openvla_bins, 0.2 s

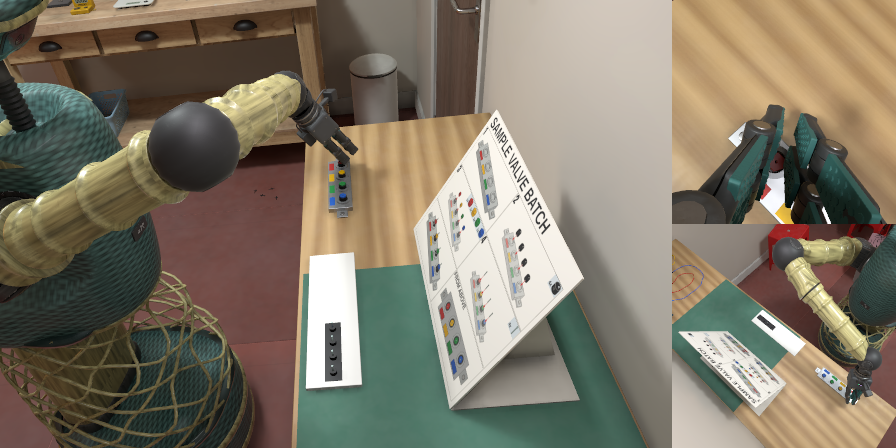R 20 -176 1332, 54 44 72, 51 51 -69, 13. Base. Camera 766, -10 -77 -64

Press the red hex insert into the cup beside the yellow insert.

127 125 126 128 128 128 68 128 128 128
